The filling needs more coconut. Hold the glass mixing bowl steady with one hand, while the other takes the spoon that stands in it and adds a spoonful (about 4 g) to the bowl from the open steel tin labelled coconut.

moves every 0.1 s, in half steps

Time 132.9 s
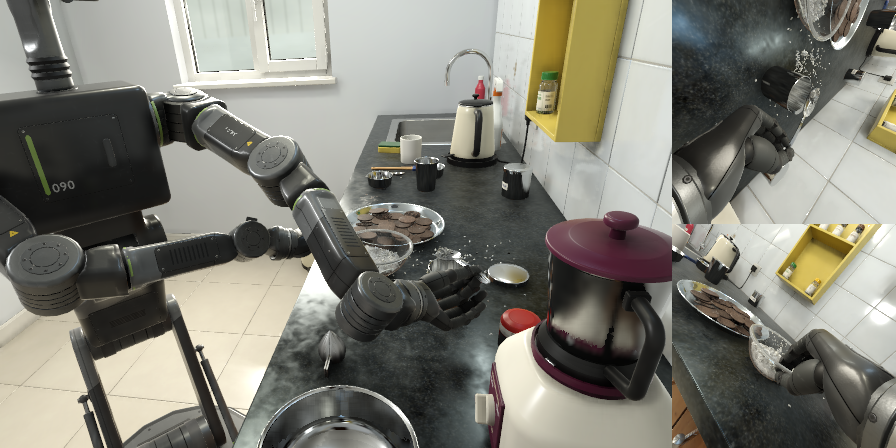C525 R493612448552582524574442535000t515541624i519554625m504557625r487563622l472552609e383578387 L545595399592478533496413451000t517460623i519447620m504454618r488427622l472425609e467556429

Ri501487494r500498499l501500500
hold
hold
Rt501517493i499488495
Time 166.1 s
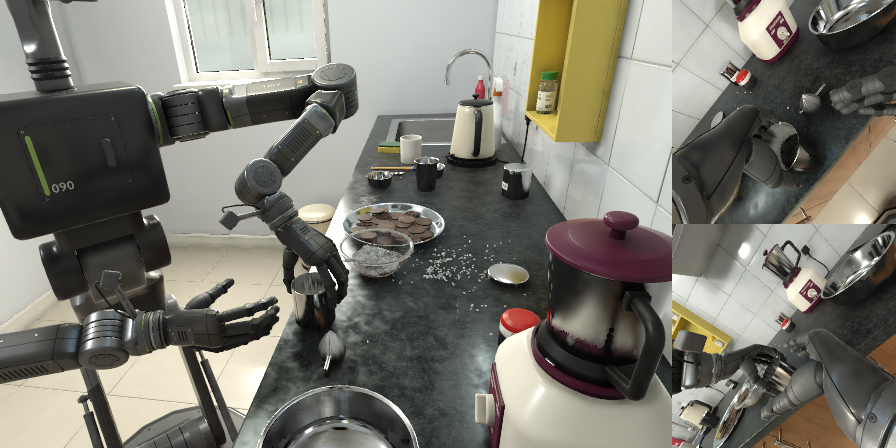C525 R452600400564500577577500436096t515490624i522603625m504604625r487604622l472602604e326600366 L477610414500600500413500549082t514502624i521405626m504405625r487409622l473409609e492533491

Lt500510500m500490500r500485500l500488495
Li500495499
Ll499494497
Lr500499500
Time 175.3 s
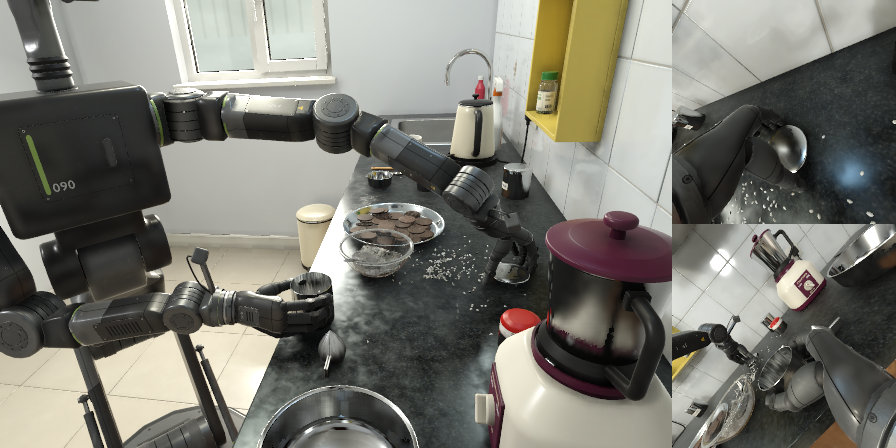C525 R478609415579509560561500420068t515506625i521589626m504589625r488590622l472589609e347616408 L576621439500600500406500466091t515506625i521400625m504400625r487400622l473403606e491547475

hold
L498496500500500498500t500497500i500505500m500505500r500504500l499505502
L496496499501500496500t500491500i500511500m500510500r500509500l499510503
Lt500489500i500513500m500512500r500511500l500512503
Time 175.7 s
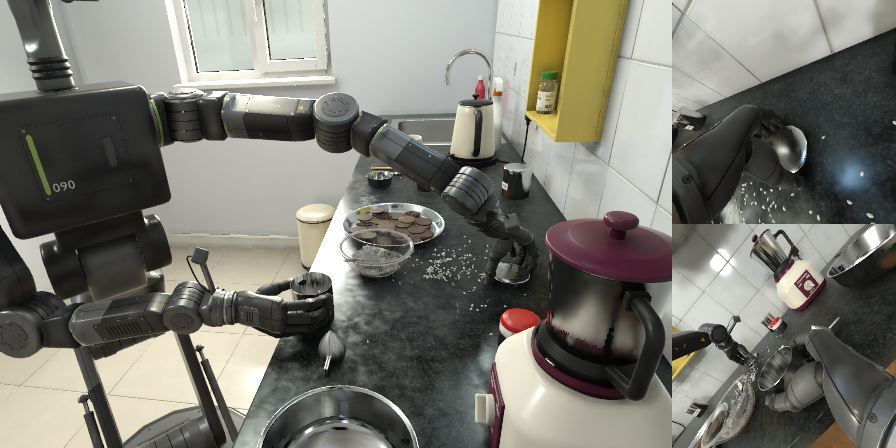C525 R478609415579509560561500420068t515506625i521589626m504589625r488590622l472589609e347616408 L576621439501600500406501466078t515501625i521408625m504407625r487406622l473412610e491546475

Lt500490499i500512500m500512500r500511500l500505500
Lt500502500i500501500m500512500r500512500
Lt500489501i500507501m500503500r500506500
Lt501475500i500513500m500505499r500504500l499500499
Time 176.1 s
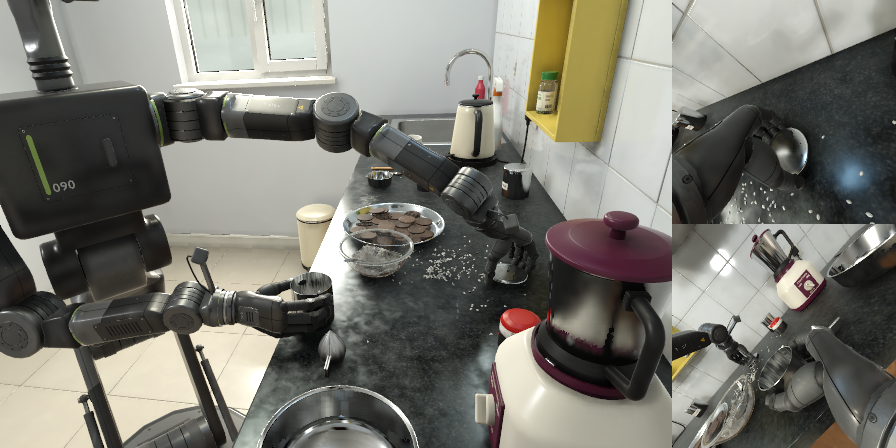C525 R478609415579509560561500420068t515506625i521589626m504589625r488590622l472589609e347616408 L576621439502600500406502466074t515501624i521413626m504413626r487417622l473415609e492546475

Lt501464498i500517499m500506499
hold
hold
Lr500504499
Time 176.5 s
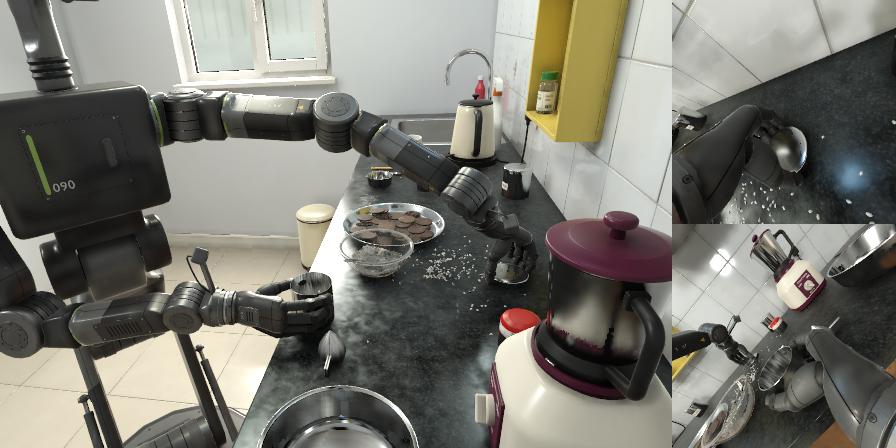C525 R478609415579509560561500420068t515506625i521589626m504589625r488590622l472589609e347616408 L576621439502600500406502466072t515498625i521412625m504411625r487417622l472416609e492546475

hold
hold
hold
hold
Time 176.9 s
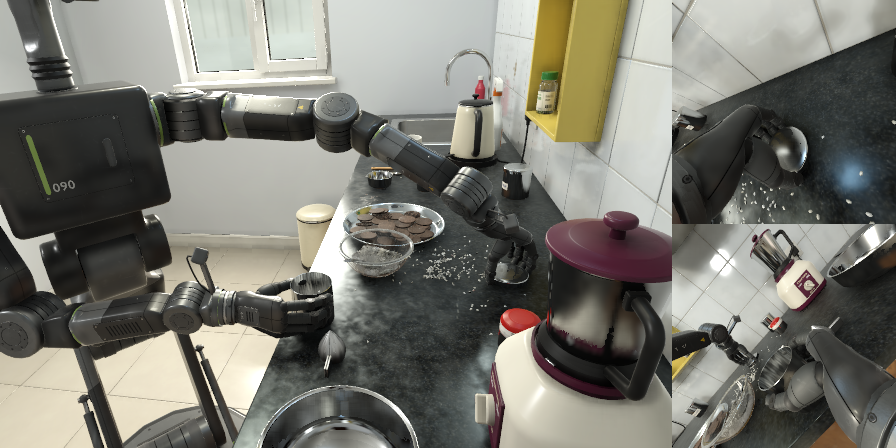C525 R478609415579509560561500420068t515506625i521589626m504589625r488590622l472589609e347616408 L576621439502600500406502466072t515498625i521412625m504411625r487418621l472416609e492546475

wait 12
Rt499522498m501493499
hold
hold
hold
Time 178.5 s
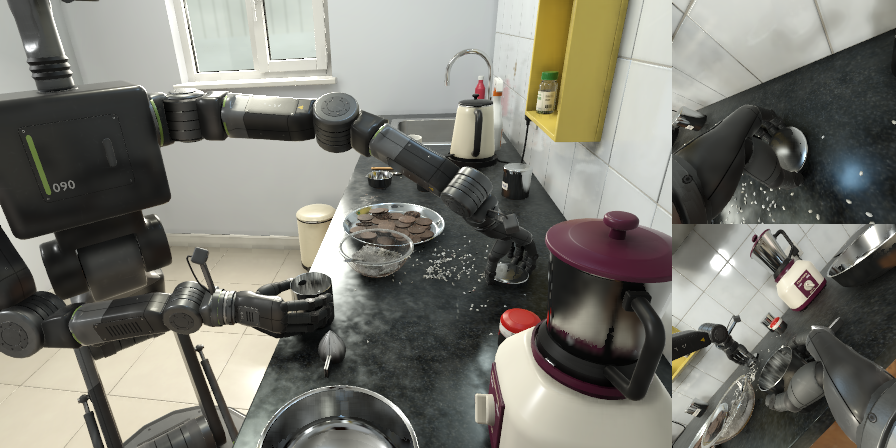C525 R478609415579509560561500420068t515505625i521588626m504589625r488590622l472589609e347616408 L576621439502600500406502466072t515498625i521412625m504411625r487419621l472416609e492546475

hold
hold
hold
hold
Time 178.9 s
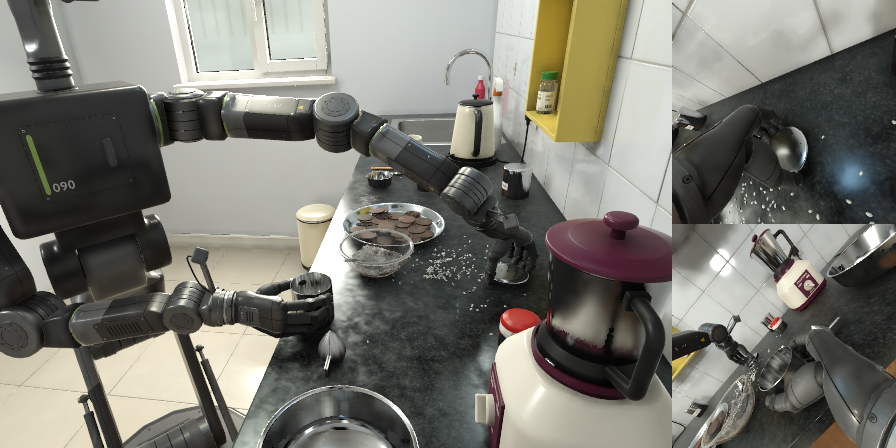C525 R478609415579509560561500420068t515505625i521588626m504589625r488590622l472589609e347616409 L576621439502600500406502466072t515498625i521412625m504411625r487419621l472416609e492546475

hold
hold
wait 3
Rt501522499i499488500r500497500
hold
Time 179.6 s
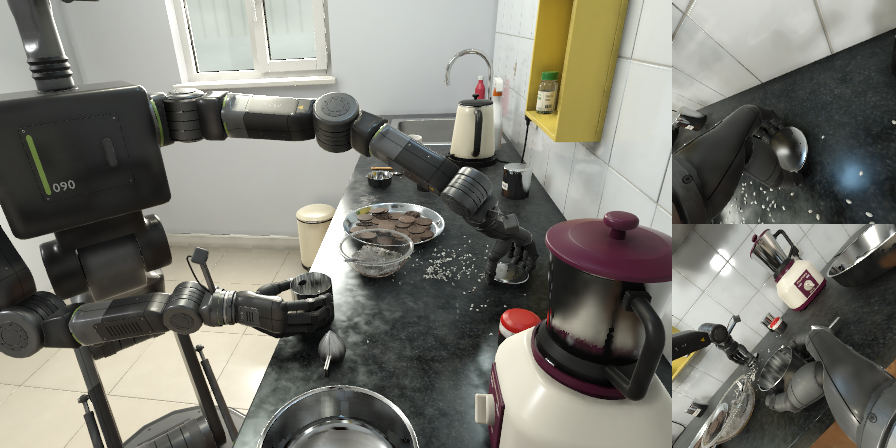C525 R478609415579509560561500420068t515505625i521588626m504589625r488590622l472589609e347616409 L576621439502600500406502466072t515498625i521412625m504411625r487419621l472416609e492546475

hold
hold
hold
hold
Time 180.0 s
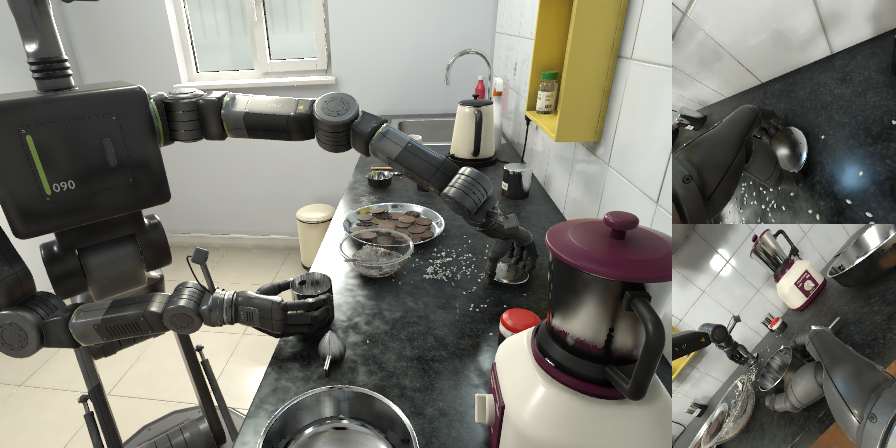C525 R478609415579509560561500420068t515505625i521588626m504589625r488590622l472589609e347616408 L576621439502600500406502466072t515498625i521412625m504411625r487419621l472416609e492546475

hold
hold
R496494501
R492490500
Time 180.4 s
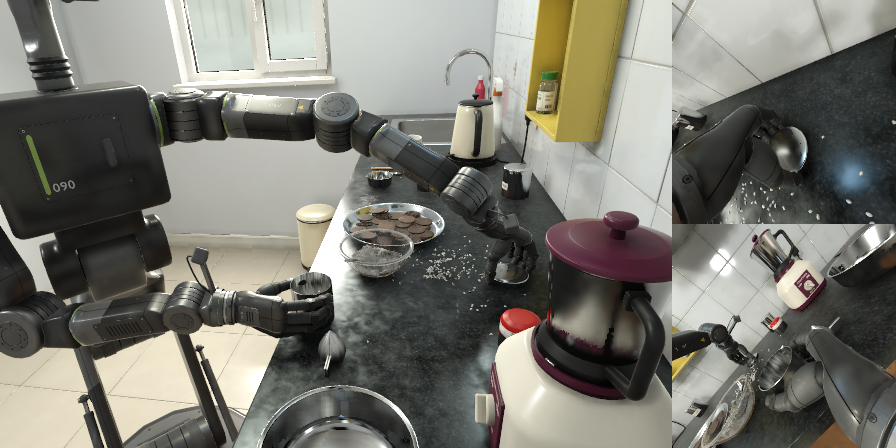C525 R478609415579509560561500420068t515505625i521588626m504589625r488590622l472589609e347616408 L576621439502600500406502466072t515498625i521412625m504411625r487419621l472416609e492546475

R478486501500502500500
R464486502
R449492503500504500500
R441496503500504498500
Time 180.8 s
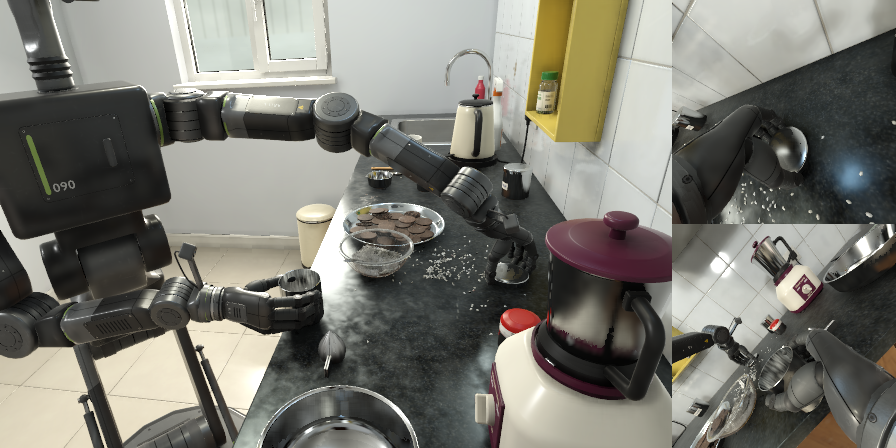C525 R471607415580509559559500419068t515505625i521588626m504589625r488590622l472589609e341618412 L577621439502600500406502466072t515498625i521412625m504411625r487419621l472416609e492546475

R437498502500504498500
R437496502500504500500
R439500503500504500500
R443504502500504498500e451506539
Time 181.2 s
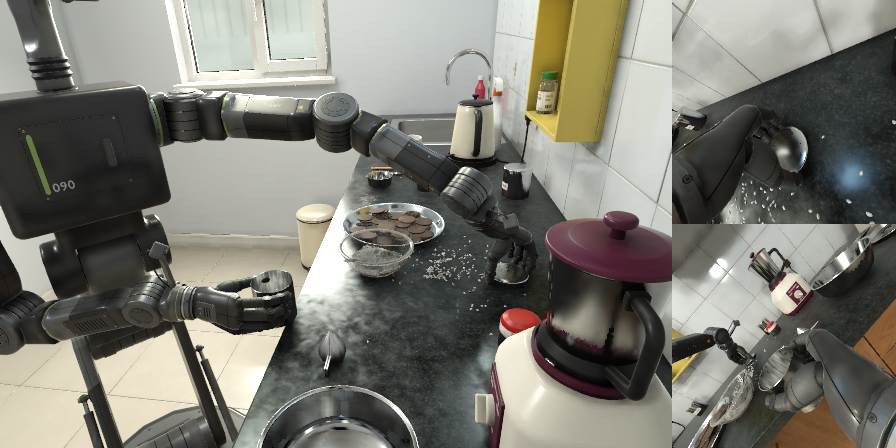C525 R459608415582509556556500417068t515505625i521588626m504589625r488590622l472589609e329621418 L576621439502600500406502466072t515498625i521412625m504411625r487419621l472416609e492546475

R457522501500504498500e462504533
R473540500e473502518
R486558501e484502501 L498498500
R496562499502500500500e492500492
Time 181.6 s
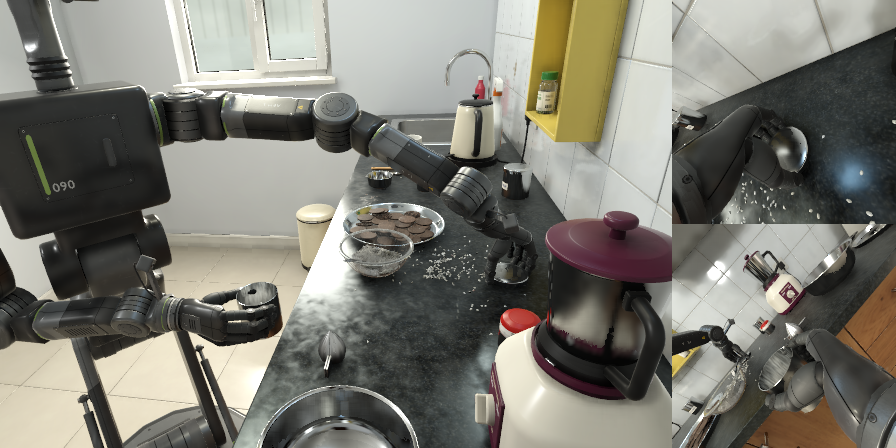C525 R452615415583509555555499416068t515505625i521588626m504589625r488590622l472589609e322622422 L576621439502600500406502466072t515498625i521412625m504411625r487419621l472416609e492546475

R498568500e496500482
R498568500e500500473
R498568500
R500564498
